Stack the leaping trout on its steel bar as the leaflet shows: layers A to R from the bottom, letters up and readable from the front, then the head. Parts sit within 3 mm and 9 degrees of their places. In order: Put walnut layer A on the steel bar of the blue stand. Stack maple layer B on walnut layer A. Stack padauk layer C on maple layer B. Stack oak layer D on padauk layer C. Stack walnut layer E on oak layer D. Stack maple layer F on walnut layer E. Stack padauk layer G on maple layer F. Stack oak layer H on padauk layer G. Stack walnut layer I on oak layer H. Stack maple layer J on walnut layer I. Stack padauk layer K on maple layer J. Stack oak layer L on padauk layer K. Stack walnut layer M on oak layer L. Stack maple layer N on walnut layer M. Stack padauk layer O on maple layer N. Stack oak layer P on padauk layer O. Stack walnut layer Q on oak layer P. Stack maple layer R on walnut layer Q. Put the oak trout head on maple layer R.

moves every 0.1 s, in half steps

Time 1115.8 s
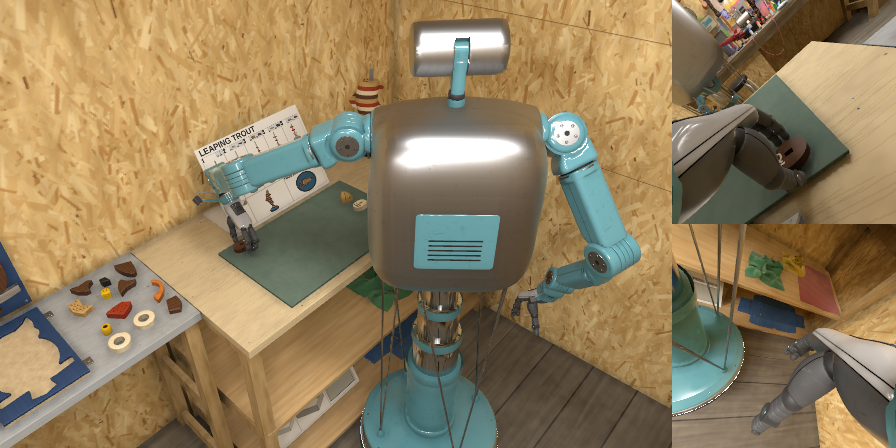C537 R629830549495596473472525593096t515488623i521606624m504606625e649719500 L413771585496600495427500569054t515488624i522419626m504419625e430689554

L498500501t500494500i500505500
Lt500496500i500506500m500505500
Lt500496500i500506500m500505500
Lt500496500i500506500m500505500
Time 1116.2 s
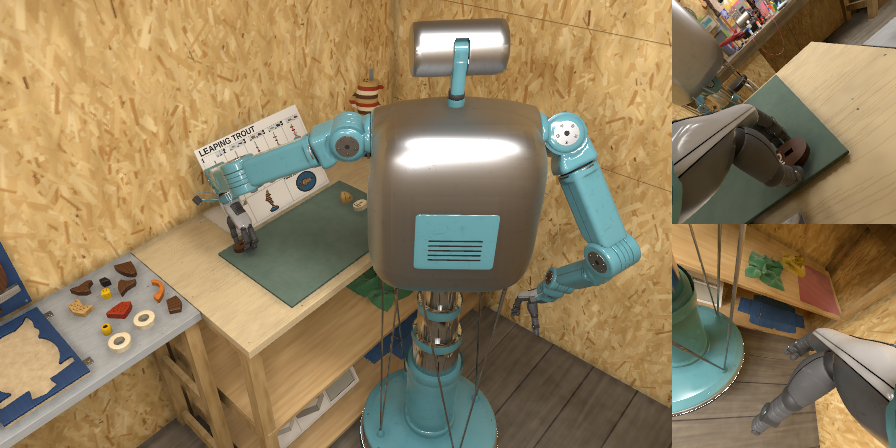C537 R629830549495596473472525593096t515488623i521606624m504606625e649719500 L413770585496600495427500569041t516481625i522427626m504423625e430689554

Lt500496500i500503500m500505500
Lt500501500i500501500m500505500
Lm500505500
Lt500496499i499504499m500501500
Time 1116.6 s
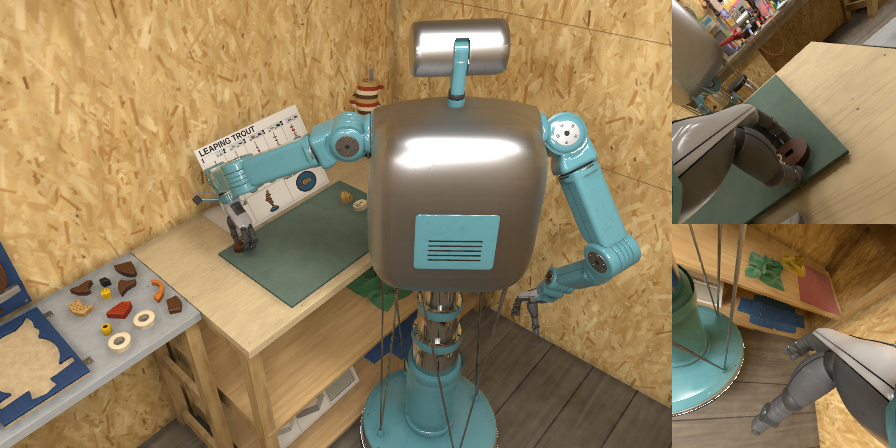C537 R629830549495596473472525593096t515488623i521606624m504606625e649719500 L413770585495600495427500569037t515481625i522429626m504429626e430689554

Lt500490498i499506498
hold
Li500505499
Lm501501499
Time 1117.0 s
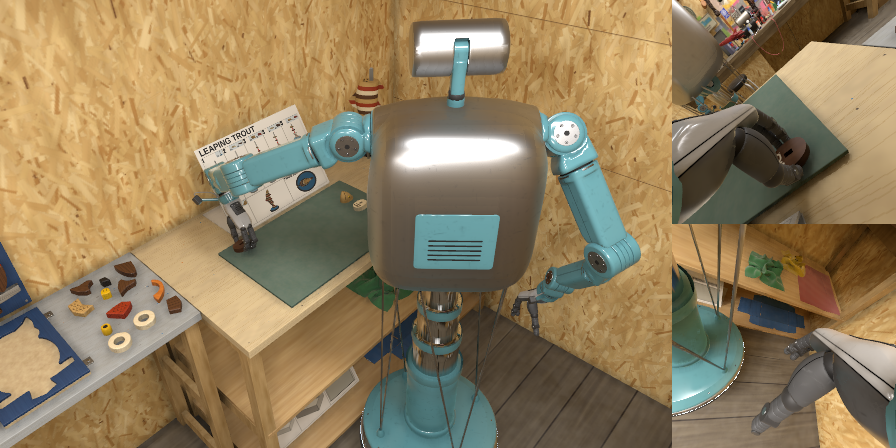C537 R629830549495596473472525593096t515488623i521606624m504606625e649719500 L413770585495600495427500569035t515479624i521429625m504429625e430689554

hold
L500498500
L500488500
L500474500
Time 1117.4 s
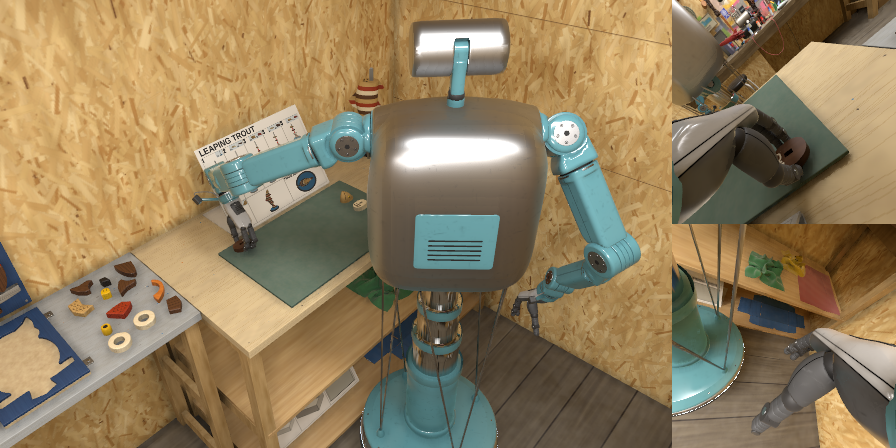C537 R629830549495596473472525593096t515488623i521606624m504606625e649719500 L413770585495600495427500569035t515479624i521429625m505428625e429688554

L499454498
L499440498
L500446500
L500464500
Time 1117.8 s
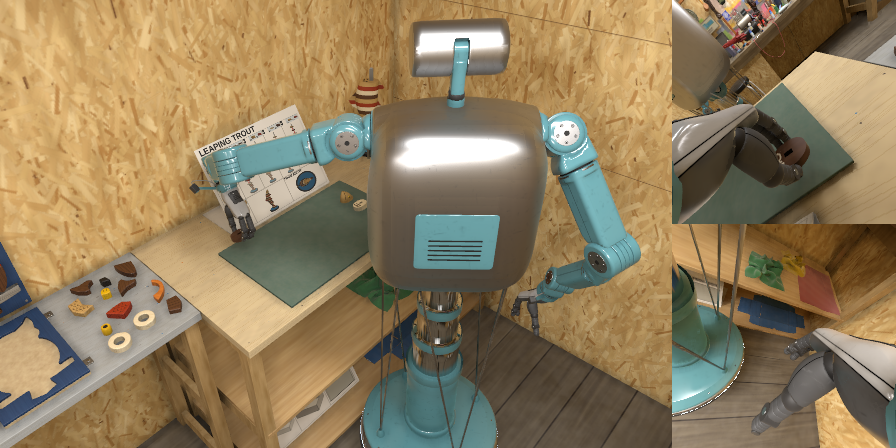C537 R629830549495596473472525593096t515488623i521606624m504606625e649719500 L413759585495600495427500569035t515479624i521429625m505428625e425678551

L500482500
Lt502493499m499502500
hold
hold
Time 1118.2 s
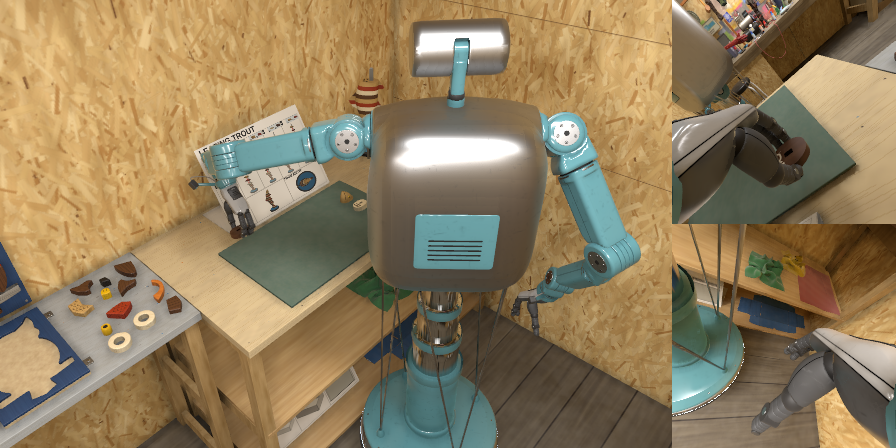C537 R629830549495596473472525593096t515488623i521606624m504606625e649719500 L413757585495600495427500569035t516479624i521429625m504428625e425676551

L504490513498492501500
L511478530500482500500
L521458554500466500500
L527440575500450500500
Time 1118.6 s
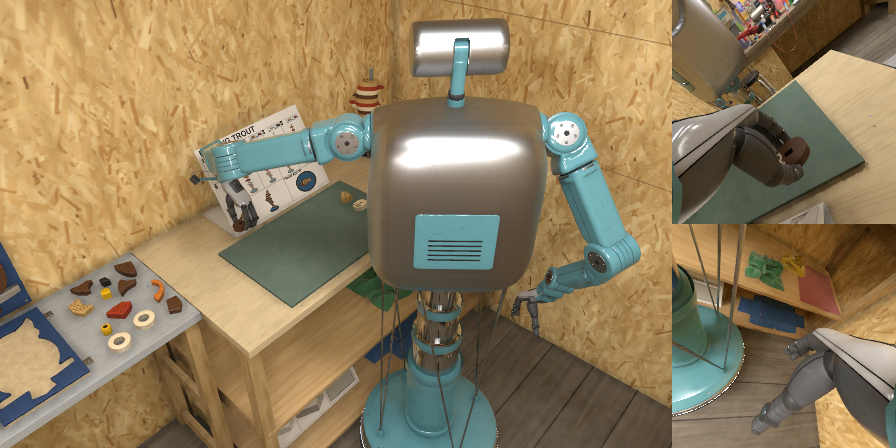C537 R629830549495596473472525593096t515488623i521606624m504606625e649719500 L415752591496600494419500558035t516479624i521429625m504428625e425677553

L534430590500442500500
L535428594500440500500
L536426596500438500500
L536426596500438500500
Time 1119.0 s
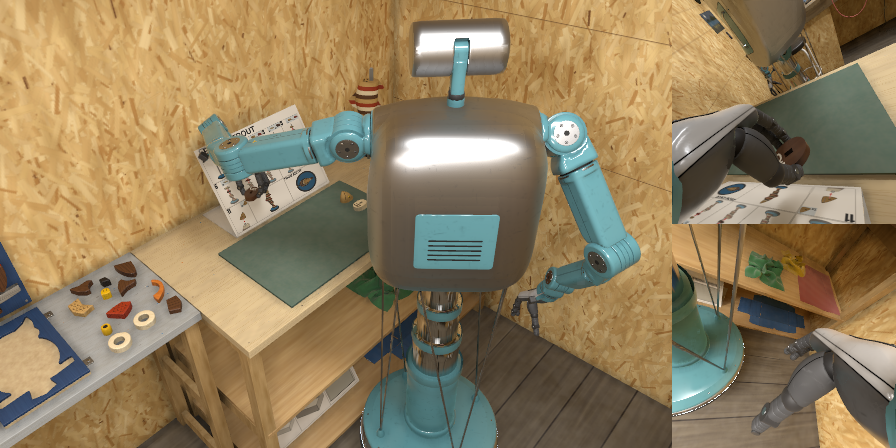C537 R629830549495596473472525593096t515488623i521606624m504606625e649719500 L423736611498600493402500518035t516479624i521429625m504428625e427679559

L535428592500440500500t500493499
L532436584502444499500
L523452562502458499500
L514468540501472497500
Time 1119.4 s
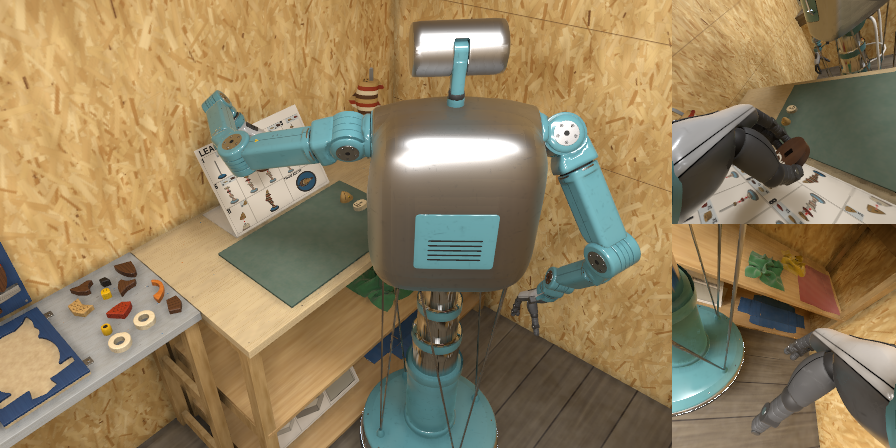C537 R629830549495596473472525593096t515488623i521606624m504606625e649719500 L430723628501600493402500479035t516479624i521429625m504428625e428679564

L506486519
L502496506500496500500
hold
hold
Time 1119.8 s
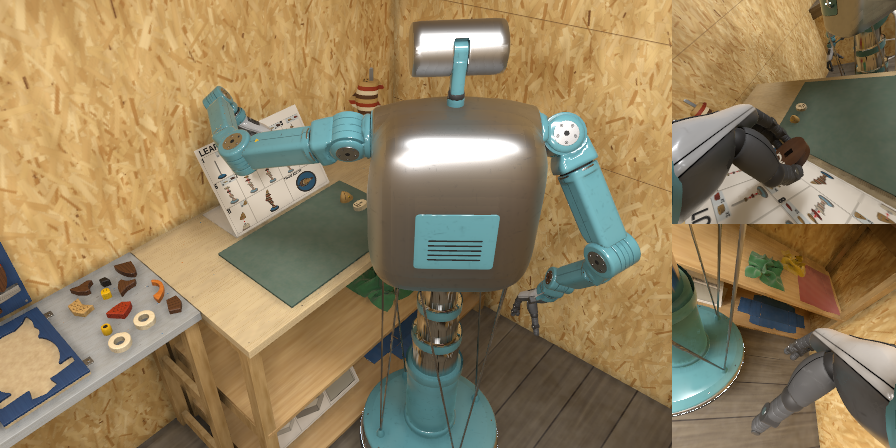C537 R629830549495596473472525593096t515488623i521606624m504606625e649719500 L431721630502600493404500473035t516479624i521429625m504428625e429679565

B501499499
B507495495
B518487487
B530478479
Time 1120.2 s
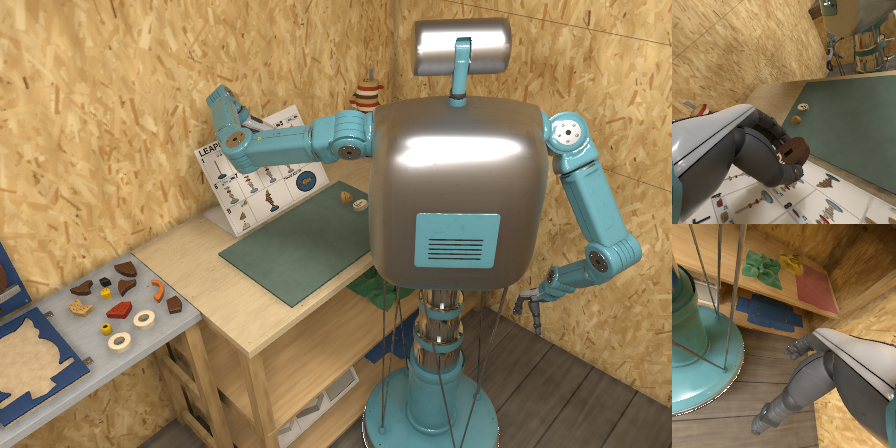C537 R632829551494596473474525593096t515488623i521606624m504606625e651719502 L435721635502600493403501475035t516479624i521429625m504428625e432679571

B540471472
L504500505 B544468469
B544468469
B540471472
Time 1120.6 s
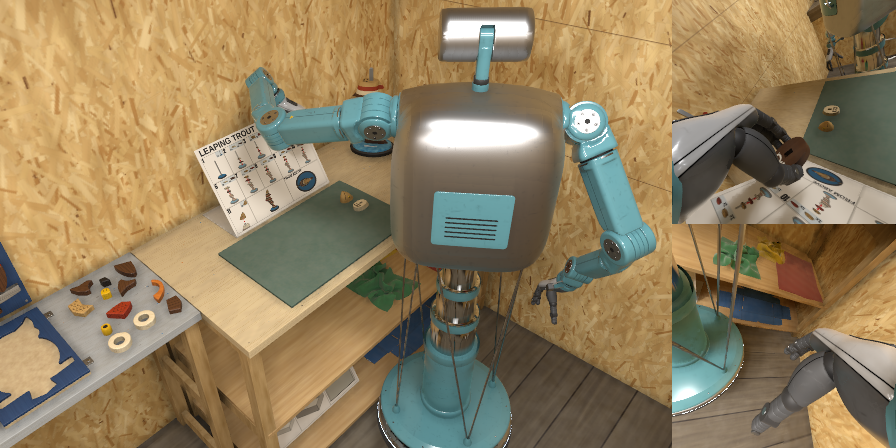C537 R650830562492596473483525595096t515488623i521606624m504606625e663719511 L461721664501600493401500484035t516479624i521429625m504428625e452679600

B531477477
B520485485
B508494494
hold
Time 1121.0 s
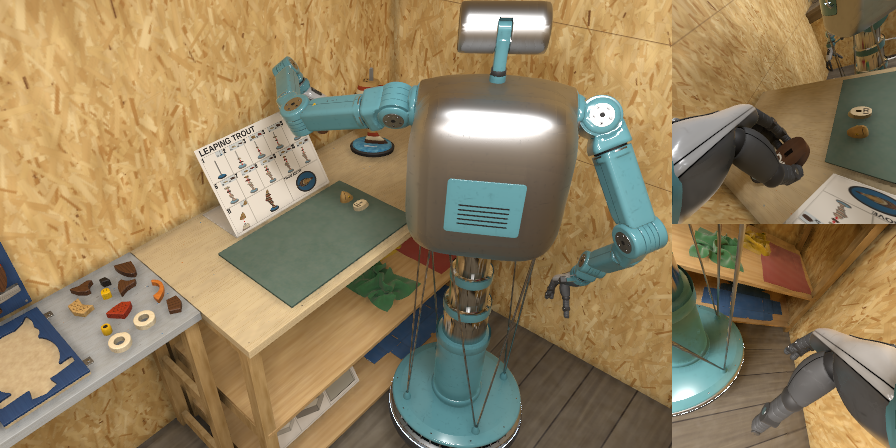C537 R659830567490596474487525596096t515488623i521606624m504606625e671719515 L476721678501600492401500489035t516479624i521429625m504428625e463679614

hold
hold
Lt499493499
hold
